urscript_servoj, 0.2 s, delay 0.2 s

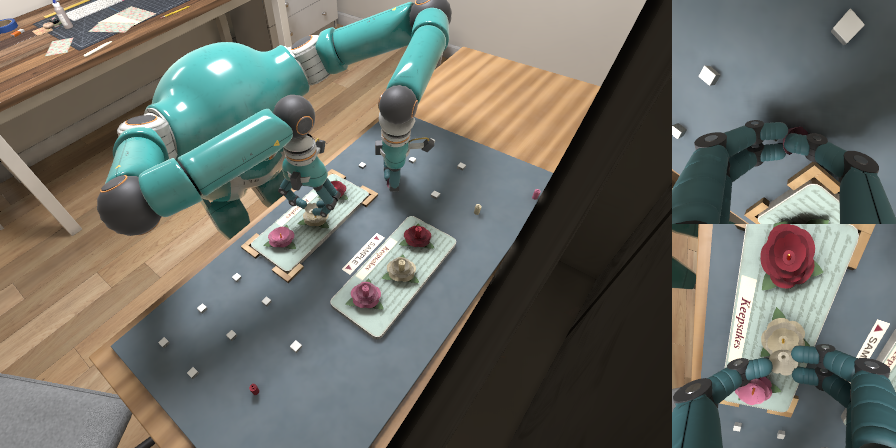R joints 133 55 -72 110 109 -95 58, 438 -48 69, 1 0 -100, 88 48 1, 18, tips 0 -20 130, 12 15 131, -12 15 131. L joints 141 69 -97 109 -66 88 23, 466 170 22, -10 9 -99, 73 -67 -14, 0, tips 0 8 130, 12 -5 131, -12 -5 131. Torso joints 319. Base. Camera 947 -353 715, -52 37 -77, 65 76 -7
servoj([2.3288, 0.9558, -1.2635, 1.9115, 1.9100, -1.6586, 1.0043]) # right
rq_move(219) # right
set_thumb([0.000, -0.020, 0.130]) # right
set_index([0.012, 0.015, 0.131]) # right
set_middle([-0.012, 0.015, 0.131]) # right
servoj([2.4623, 1.2054, -1.6999, 1.8994, -1.1471, 1.5349, 0.3977]) # left
rq_move(255) # left
set_thumb([0.000, 0.008, 0.130]) # left
set_index([0.012, -0.005, 0.131]) # left
set_middle([-0.012, -0.005, 0.131]) # left
set_torso([0.319])
set_base([0.000, 0.000, 0.0000])

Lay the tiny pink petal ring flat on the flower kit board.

rq_move(249) # right
set_thumb([0.000, -0.018, 0.129]) # right
set_index([0.012, 0.013, 0.130]) # right
set_middle([-0.012, 0.014, 0.130]) # right
servoj([2.4862, 1.3300, -1.6498, 1.9347, -1.1633, 1.5114, 0.3433]) # left
set_thumb([0.000, 0.009, 0.129]) # left
set_index([0.012, -0.004, 0.130]) # left
set_middle([-0.012, -0.004, 0.130]) # left
